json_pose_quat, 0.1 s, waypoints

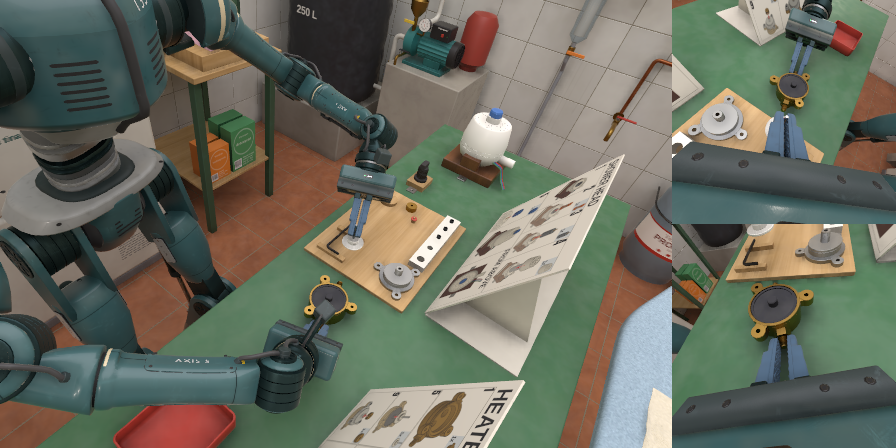R 495 -10 18, -11 79 -60, 99 13 0, 11. L 469 174 103, 20 -76 -62, -97 -26 0, 4. Base. Camera 640 -383 652, -26 68 -68, 88 46 12
{"right": {"position": [0.495, -0.010, 0.018], "rotation": [0.336, -0.590, -0.673, -0.293], "gripper": 0.011}, "left": {"position": [0.469, 0.174, 0.103], "rotation": [0.265, 0.714, -0.548, 0.345], "gripper": 0.004}, "base": [0.000, 0.000, 0.000]}

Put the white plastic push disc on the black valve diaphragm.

{"right": {"rotation": [0.333, -0.592, -0.672, -0.295], "gripper": 0.000}, "left": {"position": [0.473, 0.139, 0.103], "rotation": [0.278, 0.695, -0.570, 0.340], "gripper": 0.000}, "base": [0.000, -0.001, 0.000]}
